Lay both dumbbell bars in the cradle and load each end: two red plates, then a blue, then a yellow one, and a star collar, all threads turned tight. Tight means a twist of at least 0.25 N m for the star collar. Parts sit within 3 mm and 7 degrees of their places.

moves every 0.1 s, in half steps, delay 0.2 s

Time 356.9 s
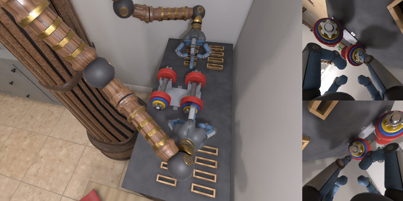C557 R527674333532553579505416554025t500490683i534500632m500534632r466500632e437608353 L539674424483550415517586548047t500532690i534500632m500466632r466500632e449614471

R456476486489508491500 L488476532508490485500t500492496
R457476484489508491500 L487476533508490485500
R457476484489508488500t500501499 L485476534507490483500t500498499
R451472484488510489500e378498452 L482474537508488482500
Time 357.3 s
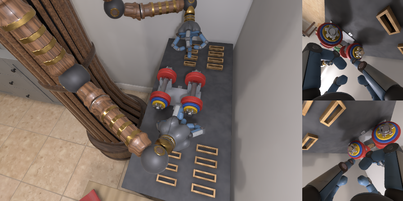C557 R516667329541560569501424565015t500499679i534500632m500534632r466500632e412615352 L536668433496557418524581554017t500502680i534500632m500466632r466500632e437615474

R442468482486514491500e377492467 L479468543510486481500
R434466483486516491500e378486482 L478464548511484479500
R437468486486516491500e387480490 L478464548511482479500
R450472488491514492500e408480493 L482470540510484484500
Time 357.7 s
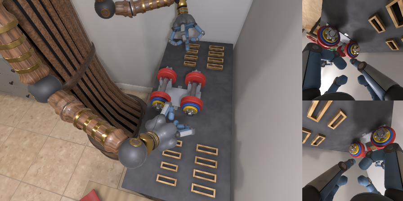C557 R507662324550564558502432573014t500500678i534500632m500534632r466500632e385615343 L534662441511562422529573562015t500500679i534500632m500466632r466500632e423616477

R462480490492510494500 L487478530506490489500
R481490493 L495490515503494495500
hold
hold
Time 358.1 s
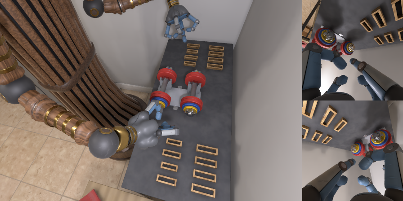C557 R496656321559566547506439579014t500500678i534500632m500534632r466500632e365610341 L530656450527565429530564571015t500500679i534500632m500466632r466500632e410614479

R498500501
hold
L496498501
R494498502 L494498502
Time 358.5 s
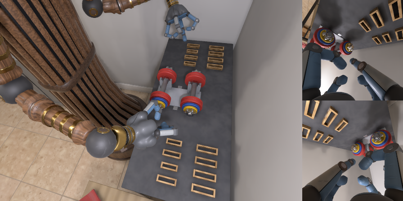C557 R496655321560566546506439579014t500500678i534500632m500534632r466500632e364610341 L531656450528565430530563571015t500500679i534500632m500466632r466500632e409614479

hold
hold
hold
Lt500507503i502500506m500499506r498500506
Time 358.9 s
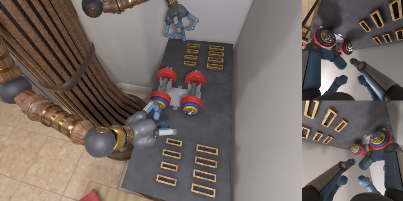C557 R495655321560565546506439579014t500500678i534500632m500534632r466500632e363610341 L530655451528565430530563571015t500500679i534500632m500466632r466500632e409614479

Lt500535510i514500527m500486527r486500527
Lt500574510i544500545m500457545r456500545
Lt500587501i564500539m500437539r436500539
Lt500570491i560500519m500440519r440501519
hold
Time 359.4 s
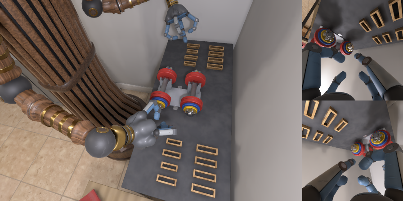C557 R495655321560565547506439579014t500500678i534500632m500534632r466500632e363610341 L530655451528565430530563571063t500535689i548500660m500452660r452499660e409614479

Lt500519493i516500498m500484498r484500498
hold
Lt500506498
hold
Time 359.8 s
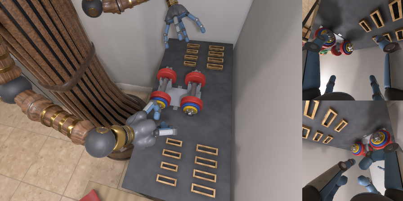C557 R495655321560565547506439579014t500500678i534500632m500534632r466500632e363610341 L530655451528565430530563571193t500605681i607500679m500393680r393500679e409614479

Lt500501500
Rt500492504i501500506m500502506r498500506 Lt500499500
Rt500463512i513500528m500514528r486500528 Lt500499500
Rt500425510i543500545m500544545r457500545
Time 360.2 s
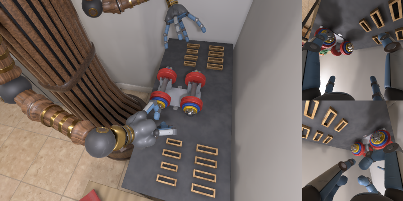C557 R495655321560565547506439579014t500500678i534500632m500534632r466500632e363610341 L530655451528565430530563571196t500611679i609500679m500391679r390500679e409614479

Rt500412500i563500539m500564539r437500539
Rt500431491i560500519m500560519r440500519
Rm500536502
Rt500482493i516500498m500516498r484500498
